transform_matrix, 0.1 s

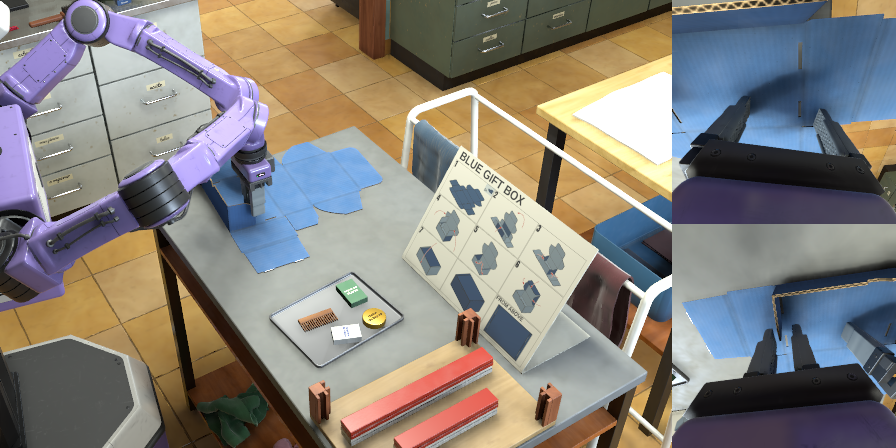R 527 -79 52, 0 0 -100, -14 99 0, 24. L 550 76 15, 1 0 -100, 16 99 0, 90. Base. Camera 204 -1449 1140, 27 73 -63, 93 -35 -1
right matrix: -0.990 -0.140 -0.002 0.527 -0.140 0.990 -0.001 -0.079 0.002 -0.001 -1.000 0.052; gripper: 0.024
left matrix: -0.987 0.162 0.011 0.550 0.162 0.987 -0.003 0.076 -0.011 -0.001 -1.000 0.015; gripper: 0.090
base: 0.000 0.000 0.000

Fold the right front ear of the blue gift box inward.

right matrix: -0.995 -0.098 -0.001 0.532 -0.098 0.995 -0.001 -0.081 0.001 -0.001 -1.000 0.049
left matrix: -0.984 0.179 0.001 0.550 0.179 0.984 -0.003 0.076 -0.001 -0.003 -1.000 -0.009
